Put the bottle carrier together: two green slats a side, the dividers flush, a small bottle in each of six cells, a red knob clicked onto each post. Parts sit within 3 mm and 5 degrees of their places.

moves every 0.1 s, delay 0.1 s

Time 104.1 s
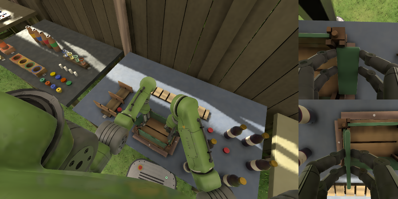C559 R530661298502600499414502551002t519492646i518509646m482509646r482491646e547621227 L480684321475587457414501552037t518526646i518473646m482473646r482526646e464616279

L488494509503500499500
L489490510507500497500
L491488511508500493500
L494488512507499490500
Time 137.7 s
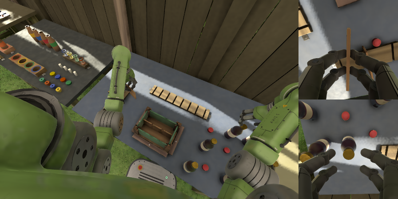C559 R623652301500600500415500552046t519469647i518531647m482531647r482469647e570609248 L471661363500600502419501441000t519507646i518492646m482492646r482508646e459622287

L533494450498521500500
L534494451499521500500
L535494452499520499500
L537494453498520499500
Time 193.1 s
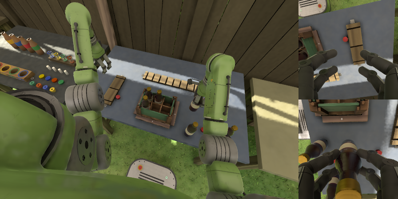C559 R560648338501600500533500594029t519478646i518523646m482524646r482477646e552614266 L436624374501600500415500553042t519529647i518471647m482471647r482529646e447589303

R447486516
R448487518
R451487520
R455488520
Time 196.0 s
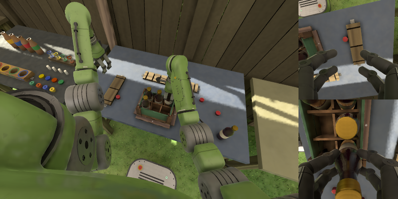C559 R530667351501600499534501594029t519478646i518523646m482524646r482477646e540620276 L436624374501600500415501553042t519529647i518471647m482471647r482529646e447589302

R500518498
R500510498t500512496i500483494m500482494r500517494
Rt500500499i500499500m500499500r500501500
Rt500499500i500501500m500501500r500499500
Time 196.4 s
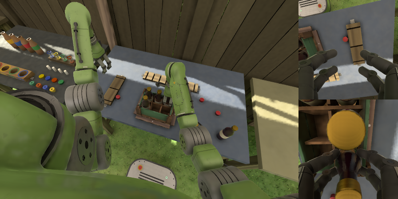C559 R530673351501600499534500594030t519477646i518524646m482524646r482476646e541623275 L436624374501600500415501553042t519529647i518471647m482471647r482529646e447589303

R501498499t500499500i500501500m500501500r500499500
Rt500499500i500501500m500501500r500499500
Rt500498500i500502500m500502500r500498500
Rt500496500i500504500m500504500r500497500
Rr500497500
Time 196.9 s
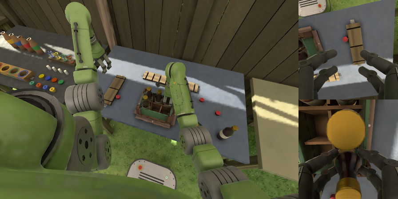C559 R530673351501600500534500594036t519474646i518526647m482527646r482473646e541623276 L436624374501600500415501553042t519529647i518471647m482471647r482529646e447589303

Ri500502500m500501500
Rt499499500
hold
Rt499499500m500501500
Rm500501500
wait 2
R501491499
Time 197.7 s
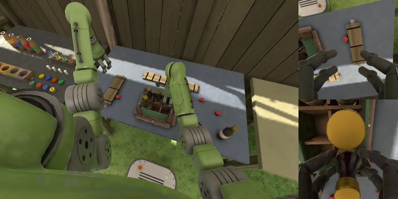C559 R530673351501600499534500594043t518471647i518529647m482530646r482471646e541623276 L436624374501600500415501553042t519529647i518471647m482471647r482529646e447589303

R501481499t500498500i500502500m500501500r500498500
R500467499
R501457497t500499500
R503449495500499500500
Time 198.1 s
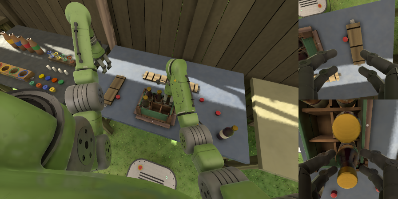C559 R530663351501600500534500594045t518469647i518530647m482530646r482469646e540618277 L436624374501600500415501553042t519529647i518471647m482471647r482529646e447589303

R506448491500497500500
R515457480500493500500
R525471468499489500500
R534489460499485500500
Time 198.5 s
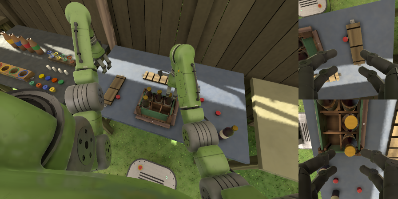C559 R534645346500600501527499596046t518469647i518531647m482530646r482469646e543609271 L436624374501600500415501553042t519529647i518471647m482471647r482529646e448589302

R540500459499483500500
R545507462499482499500
R548507466499482499500
R550508469499482499500
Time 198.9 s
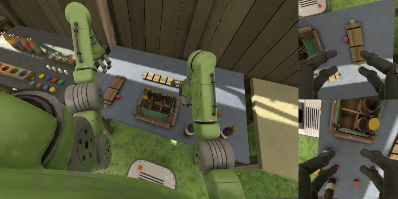C559 R550644331500600501504499600046t518469647i518531647m482530646r482469646e549610256 L436624374501600500415501553042t519529647i518471647m482471647r482529646e447589303

R551508471499482500500
R552508472499482500500
R552507473499482499500
R553507474499482499500
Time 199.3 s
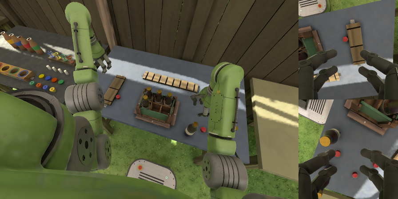C559 R568647320499600501482499598046t518469647i518531647m482530646r482469646e553611248 L436624375501600500415501553042t519529647i518471647m482471647r482529646e447589303

R553507475499482499500e511502491
R553507476499482499500e512505495 Le500499501
R553507476499482499500
R552507477500482500500
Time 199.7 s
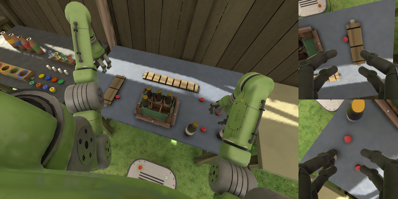C559 R592649309500600500454500589046t518469647i518531647m482530646r482469646e558611244 L436623375501600500415501553042t519529647i518471647m482471647r482529646e447588303

R548506478500484500500
R537505482500488499500
R524503488500492499500
R512501494500496499500
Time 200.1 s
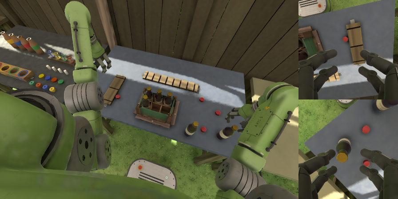C559 R609652301499600500437499578046t518469647i518531647m482530646r482469646e562610243 L436623375501600500415500553042t519529647i518471647m482471647r482529646e447588303

hold
hold
hold
hold
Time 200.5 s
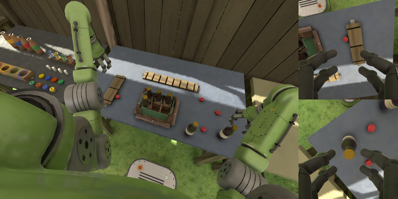C559 R611652300500600500436500576046t518469647i518531647m482530646r482469646e563610243 L436624375501600500415500553042t519529647i518471647m482471647r482529646e447588303

hold
R499500499
hold
R499500499
hold
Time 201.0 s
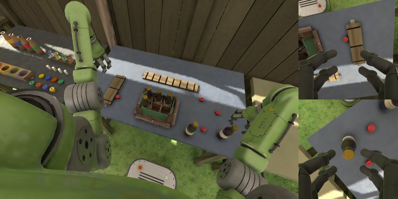C559 R610652300500600500436500577046t518469647i518531647m482530646r482469646e563610243 L436624375501600500415500553042t519529647i518471647m482471647r482529646e447588303

hold
R500506499
R500513499500499500500
R499524500
R498531500
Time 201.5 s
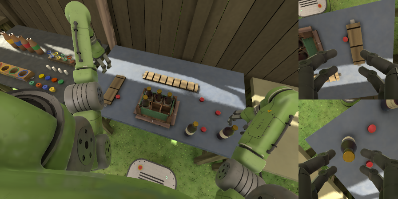C559 R610657300500600500435500576046t518469647i518531647m482530646r482469646e562614243 L436624375501600500415500553042t519529647i518471647m482471647r482529646e447588303

R498534499
R499532499
R500528499
R500524499t500503500i500497500m500497500r500503500
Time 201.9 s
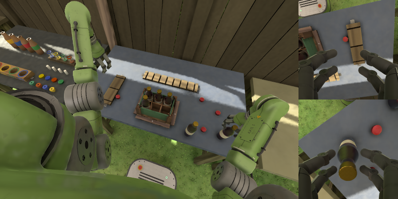C559 R610671300500600500435500576046t518469647i518531647m482530646r482469646e561621242 L436624375501600500415500553042t519529647i518471647m482471647r482529646e447588303

R500517499t500505500i500495500m500495500r500505500
R500512499
R500506499t500505500i500495500m500495500r500505500
Rt501500500i500495500m500495500r500505500
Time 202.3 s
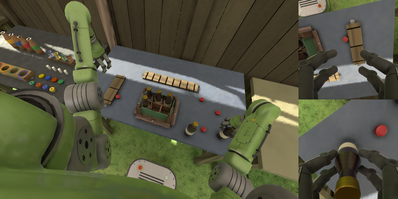C559 R610676300500600500435500576036t518474647i518526647m482526646r482473646e561624241 L436624375501600500415500553042t519529647i518471647m482471647r482529646e447588303

Rt500499500i500495500m500495500
Rt500505499i500494499m500494499r500505499
Rt500514496i500483494m500483494r500517494
Rt500519494i500475490m500475490r500526490
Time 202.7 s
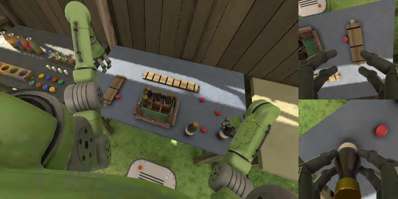C559 R610676300500600500435500576033t519475646i518524647m482524647r482475646e561624241 L436624375501600500415500553042t519529647i518471647m482471647r482529646e447588303

R500498499
R500492499
R499483500r500523492
R494473505500499500500t499518493i500473489m500473489r500526490
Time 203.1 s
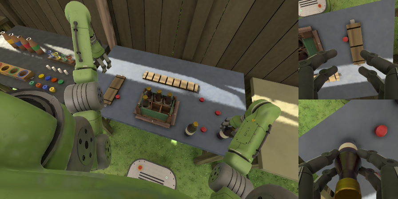C559 R610674300500600500435500576031t519476646i518523646m482523646r482477646e561623241 L436623374501600500415500553042t519529647i518471647m482471647r482529646e447588303

R487467511500497500500t499520492i500470487m500470487r500529488
R476471523500495500500t499523491i500467485m500467485r500532486
R466479532500493500500
R460483537500492500500m500468485
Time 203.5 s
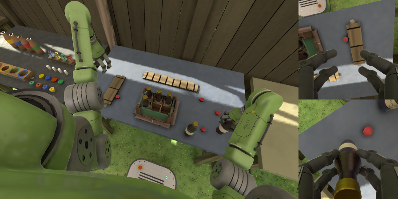C559 R601663309500600500430500572030t519477646i518523646m482522646r482477646e561618246 L436623375501600500415500553042t519529647i518471647m482471647r482529646e447588303

R459484536500492500500
R457484533500491500500
R454484529501491501500
R452483525501491501500
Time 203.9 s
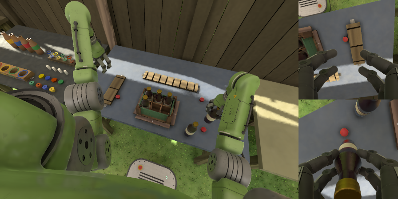C559 R586658322501600499423501564030t519477646i518523646m482522646r482477646e559615252 L436624374501600500415500553042t519529647i518471647m482471647r482529646e447588303

R451482522501491500500
R450483519500491500500
R449483516500491501500
R447483512501491501500e484486511
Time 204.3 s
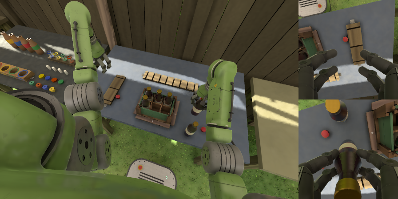C559 R563651333501600499415501552030t519477646i518523646m482522646r482477646e552611260 L436624374501600500415500553042t519529647i518471647m482471647r482529646e447588303

R447483508501492501500e483485507
R446484503501492501500
R446484500500492501500
R447485498500492500500
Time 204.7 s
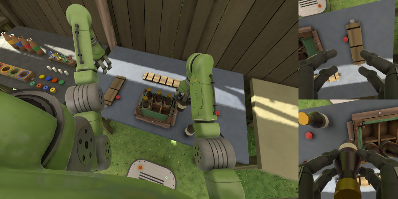C559 R541647336501600500409501542030t519477646i518523646m482522646r482477646e545607262 L436626374501600500415501553042t519529647i518471647m482471647r482529646e447590303

R451486498500492500500
R465494498501494501500
R480502498
R493504498500499501500
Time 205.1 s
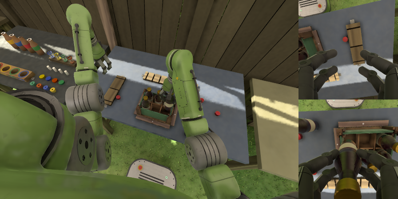C559 R526644336501600500406501534030t519477646i518523646m482522646r482477646e541605264 L436626374501600500415501553042t519529647i518471647m482471647r482529646e448590303

hold
hold
R501499498
R500500498
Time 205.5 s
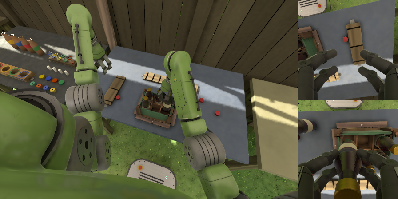C559 R525645336500600500406500534030t519477646i518523646m482522646r482477646e539607264 L436625374501600500415501553042t519529647i518471647m482471647r482529646e447590303

R500505498
R501511498
R502521499
R502529499
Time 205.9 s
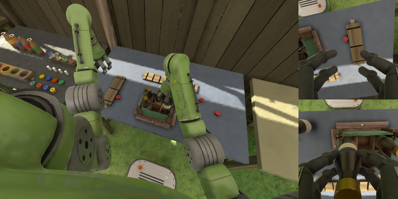C559 R525650336500600500406500534030t519477646i518523646m482522646r482477646e540610263 L436626374501600500415501553042t519529647i518471647m482471647r482529646e448590303

R501536499
R501540498
R500538498
R500532498
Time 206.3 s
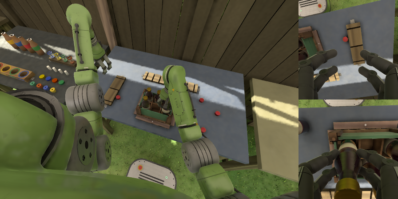C559 R525665336500600500406501534030t519477646i518523646m482522646r482477646e540618262 L436625374501600500415501553042t519529647i518471647m482471647r482529646e447590303

R500522499
R501515498t500518493i500475490m500475490r500525490
R501506498t500506499i500491498m500491498r500509498
R501502498t500499500i500501500m500501500r500499500
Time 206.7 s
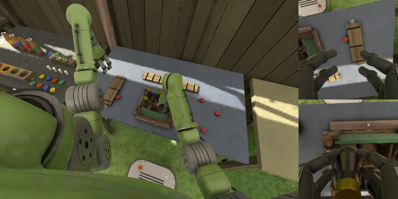C559 R525674336500600500406500534031t519476646i518523646m482523646r482476646e540624261 L436626374501600500415501553042t519529647i518471647m482471647r482529646e447590303

Rt500499500i500501500m500501500r500499500
Rt500498500i500501500m500502500r500499500
Rt500498500i500502500m500502500r500499500
Rt499497500i500503500m500503500r500497500
Rt499497499i500503499r500497499
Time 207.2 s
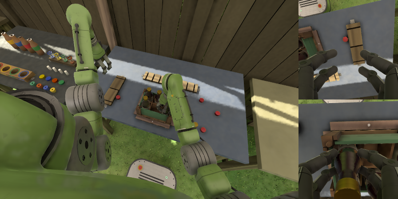C559 R525674336500600500406500534036t519474647i518525647m482525647r482474647e540624261 L436626374501600500415501553042t519529647i518471647m482471647r482529646e447590303

Rt500499499
Ri500502500m500502500r500499500
Rt500500501
hold
Rm500501500
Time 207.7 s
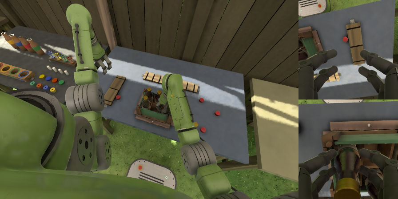C559 R525674336500600500406500534042t519471647i518529646m482529647r482471646e540624261 L436626374501600500415501553042t519529647i518471647m482471647r482529646e448590303

Rt500499500
hold
R501498499
R501492499
R501484499t500499500i500502500m500502500r500498500
R501472499
R500461498
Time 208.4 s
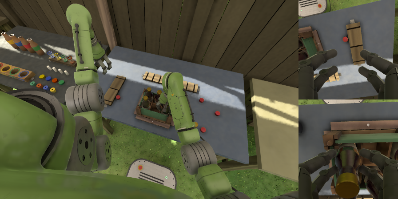C559 R525670336500600500406500534044t519470647i518530646m482530647r482470646e540621262 L436626374501600500415501553042t519529647i518471647m482471647r482529646e448590303

R501452497
R501450493499502501500
R504455482500506502500
R507465471500511502500
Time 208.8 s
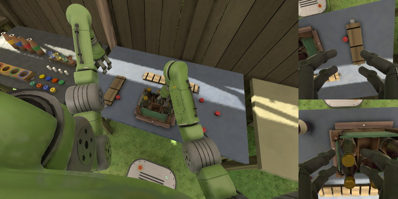C559 R525651334499600500407499536045t519469647i518531646m482531647r482469646e541612261 L436626374501600500415501553042t519529647i518471647m482471647r482529646e448590303

R514483465501515502500
R520499465501517503500e512501463 Le500501501
R526508469501518504500
R530509475501518504500
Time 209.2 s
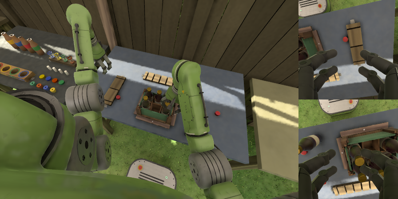C559 R531646321496600503416494554046t519469647i518531646m482531647r482469646e545613246 L436626374501600500415501553042t519529647i518471647m482471647r482529646e448591303

R534511480502518503500
R536510482502518502500
R536509483502518502500e506512477
R536508483502518502500e504509478
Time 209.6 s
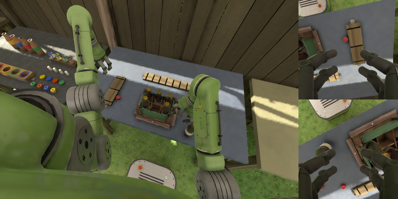C559 R544650313492599508433489573046t519469647i518531646m482531647r482469646e548619236 L436627375501600500415501553042t519529647i518471647m482471647r482529646e447591303

R534509483503518502500e502506478
R532508484503517501500e500505479
R524506488502512501500
R516504492501508501500
